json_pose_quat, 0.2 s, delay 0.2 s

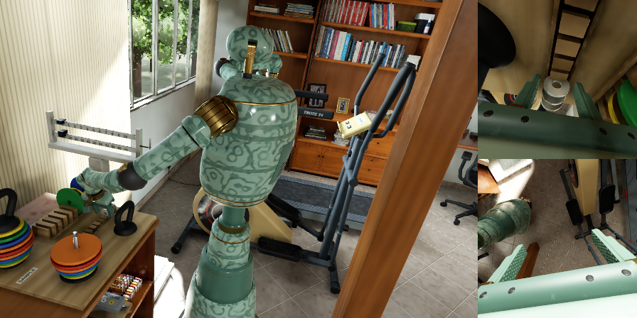R 84 -598 465, 0 0 -100, 0 -100 0, 110. L 492 236 48, 5 -34 -94, 99 15 0, 56. Base. Camera -352 1074 853, 29 -87 -41, -92 -37 12
{"right": {"position": [0.084, -0.598, 0.465], "rotation": [0.001, 1.000, -0.001, -0.001], "gripper": 0.110}, "left": {"position": [0.492, 0.236, 0.048], "rotation": [0.133, 0.642, 0.747, -0.113], "gripper": 0.056}, "base": [0.000, 0.000, 0.000]}

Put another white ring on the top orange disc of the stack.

{"left": {"position": [0.492, 0.234, 0.043], "rotation": [0.133, 0.641, 0.747, -0.112]}}
